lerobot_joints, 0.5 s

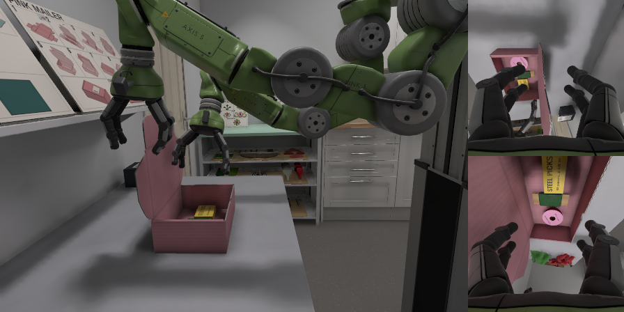R joints -9 -6 64 64 77 -137 -110, 535 -25 1027, 15 43 -89, -99 0 -16, 107, tips 18 -52 147, 18 71 147, -18 64 147, -18 -64 147. L joints -2 21 73 30 71 -151 -111, 620 152 1121, 15 -13 -98, 99 2 15, 66, tips 19 41 147, 18 -41 147, -18 -41 147, -18 41 147. Torso joints 757. Base. Camera 377 718 1215, 9 -97 -22, -100 -8 -4
{"right_j1.pos": -8.9, "right_j2.pos": -5.9, "right_j3.pos": 64.3, "right_j4.pos": 64.3, "right_j5.pos": 76.8, "right_j6.pos": -137.5, "right_j7.pos": -110.2, "right_grip.pos": 85, "right_thumb_x.pos": 18.4, "right_thumb_y.pos": -52.4, "right_thumb_z.pos": 146.6, "right_index_x.pos": 18.4, "right_index_y.pos": 70.9, "right_index_z.pos": 147.4, "right_middle_x.pos": -18.4, "right_middle_y.pos": 63.6, "right_middle_z.pos": 146.9, "right_ring_x.pos": -18.4, "right_ring_y.pos": -63.8, "right_ring_z.pos": 147.0, "left_j1.pos": -1.5, "left_j2.pos": 20.8, "left_j3.pos": 72.7, "left_j4.pos": 29.8, "left_j5.pos": 70.9, "left_j6.pos": -151.4, "left_j7.pos": -111.2, "left_grip.pos": 53, "left_thumb_x.pos": 18.6, "left_thumb_y.pos": 41.4, "left_thumb_z.pos": 147.0, "left_index_x.pos": 18.4, "left_index_y.pos": -41.0, "left_index_z.pos": 146.7, "left_middle_x.pos": -18.4, "left_middle_y.pos": -41.0, "left_middle_z.pos": 146.9, "left_ring_x.pos": -18.4, "left_ring_y.pos": 41.4, "left_ring_z.pos": 146.9, "t1.pos": 756.7, "forward.pos": 0.0, "left.pos": 0.0, "turn_left.pos": 0.0}

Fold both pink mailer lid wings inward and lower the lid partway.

{"right_j1.pos": -0.4, "right_j2.pos": -11.6, "right_j3.pos": 74.1, "right_j4.pos": 70.7, "right_j5.pos": 74.9, "right_j6.pos": -149.4, "right_j7.pos": -113.5, "right_grip.pos": 79, "right_thumb_x.pos": 18.4, "right_thumb_y.pos": -51.7, "right_thumb_z.pos": 146.9, "right_index_x.pos": 18.4, "right_index_y.pos": 63.4, "right_index_z.pos": 147.0, "right_middle_x.pos": -18.4, "right_middle_y.pos": 55.0, "right_middle_z.pos": 146.8, "right_ring_x.pos": -18.4, "right_ring_y.pos": -55.4, "right_ring_z.pos": 147.0, "left_j1.pos": -1.5, "left_j2.pos": 20.9, "left_j3.pos": 72.4, "left_j4.pos": 29.9, "left_j5.pos": 70.7, "left_j6.pos": -151.2, "left_j7.pos": -111.3, "left_grip.pos": 53, "left_thumb_x.pos": 18.6, "left_thumb_y.pos": 41.3, "left_thumb_z.pos": 147.0, "left_index_x.pos": 18.4, "left_index_y.pos": -41.5, "left_index_z.pos": 147.4, "left_middle_x.pos": -18.4, "left_middle_y.pos": -40.7, "left_middle_z.pos": 146.9, "left_ring_x.pos": -18.4, "left_ring_y.pos": 41.0, "left_ring_z.pos": 146.9, "t1.pos": 756.7, "forward.pos": 0.2, "left.pos": 0.0, "turn_left.pos": 0.0}
